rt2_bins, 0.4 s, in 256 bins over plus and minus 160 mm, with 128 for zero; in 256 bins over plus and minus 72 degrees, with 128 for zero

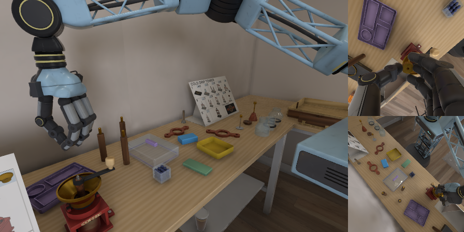R 519 681 256, -1 0 -100, -66 -75 1, 22, tips 0 -19 175, 30 13 176, 0 26 179, -30 13 176. Camera 0 687 467, 79 -51 -34, -54 -84 -1

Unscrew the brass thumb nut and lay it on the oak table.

0 160 95 100 128 127 57 244 128 128 128 128 128 128 128 128 128 128 128 128
